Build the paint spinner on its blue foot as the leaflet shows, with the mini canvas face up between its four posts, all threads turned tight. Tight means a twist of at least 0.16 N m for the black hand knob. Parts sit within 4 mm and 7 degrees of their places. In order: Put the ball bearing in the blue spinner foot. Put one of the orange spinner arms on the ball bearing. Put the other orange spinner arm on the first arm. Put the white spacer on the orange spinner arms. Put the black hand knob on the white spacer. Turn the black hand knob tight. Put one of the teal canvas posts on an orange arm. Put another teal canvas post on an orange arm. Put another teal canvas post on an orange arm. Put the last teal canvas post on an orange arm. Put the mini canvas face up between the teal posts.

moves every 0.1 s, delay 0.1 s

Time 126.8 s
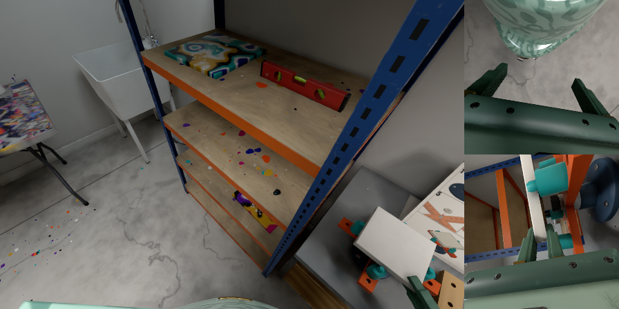C548 R606638273487496599500600504017e627569212 L438736236525596490464500407110e421611245

hold
hold
R503496497
R503491496
R502493497
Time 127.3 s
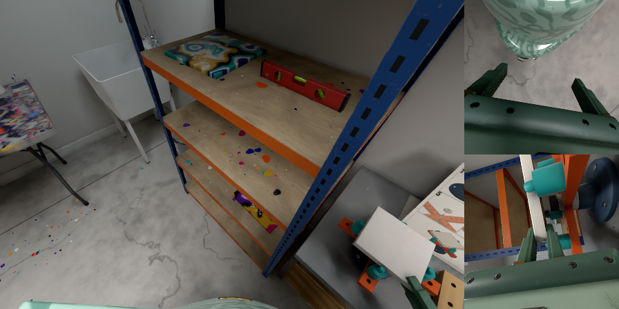C548 R606639273487498599500600502017e627569212 L438736236525596490464500407110e421611245

R500502499
R500507500
R500508500
hold
hold
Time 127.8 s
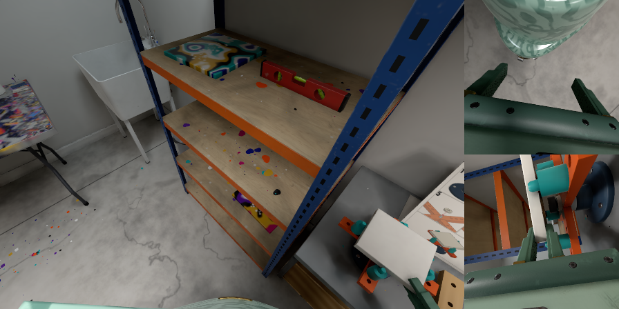C548 R607639272487500599500600500017e627568212 L438736236525596490464500407110e421611245

R500500500
hold
hold
R500500500500500500526
hold
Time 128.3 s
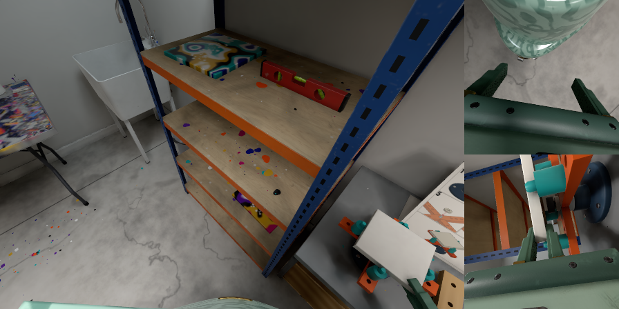C548 R607640272487499599500600501017e627569212 L438736236525596490464500407110e421611245

hold
hold
R500499498
R501499489
R503499478
R504495467e501495493
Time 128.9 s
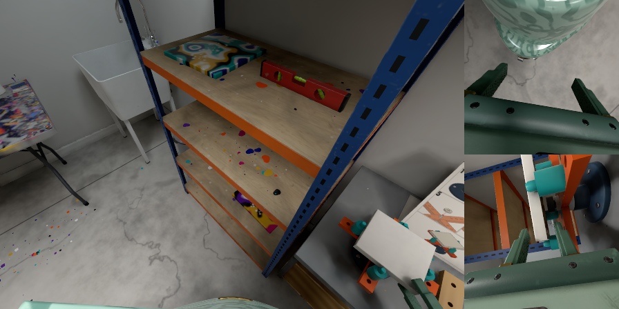C548 R607640272487499599500600501043e627569211 L438736236525596490464500407110e421611245

R504488464
R503474473
R502461484
R501456492
R500458495
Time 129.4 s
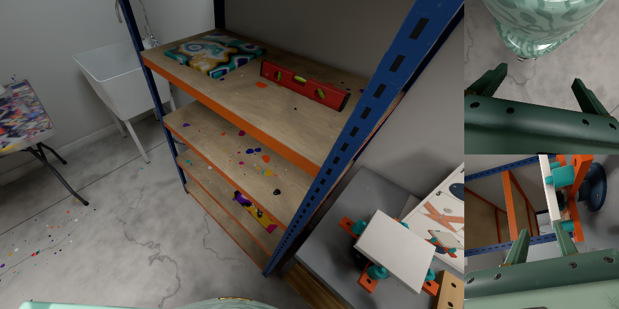C548 R609632257488500599501600500043e630559210 L438736236525596490464500407110e420611246

R500466497
R500475498
R500486499
hold
hold
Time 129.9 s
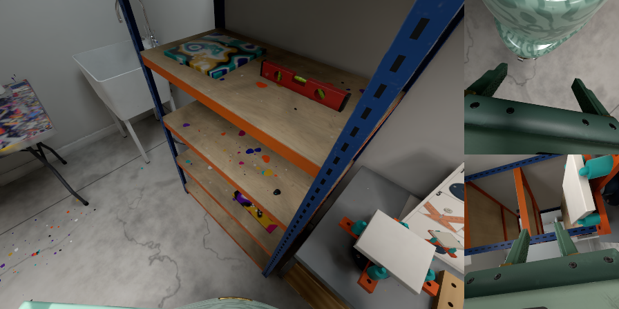C548 R609615254488500599501600500043e635547217 L438736236525596490464500407110e420611245

hold
hold
hold
hold
hold
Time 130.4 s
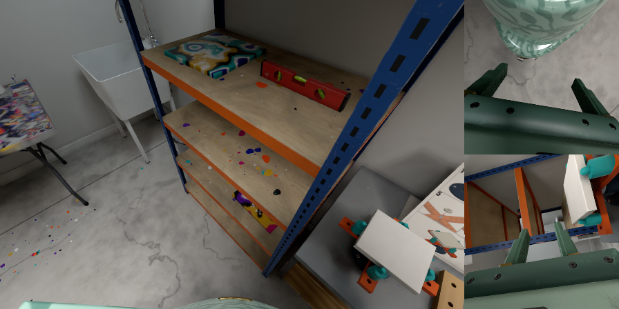C548 R609615254487500599501600500043e634547217 L438736236525596490464500407110e420611245

hold
hold
hold
hold
hold
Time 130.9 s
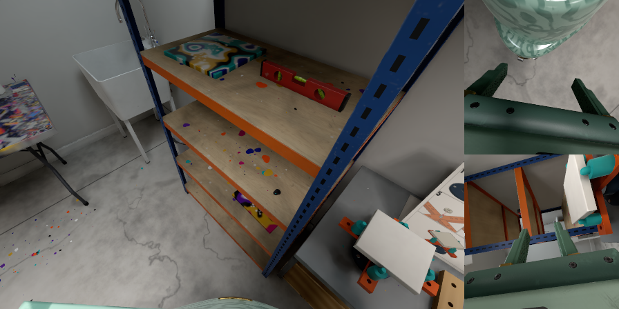C548 R609615255487500599501600500043e634547217 L438736236525596490464500407110e420611245

done
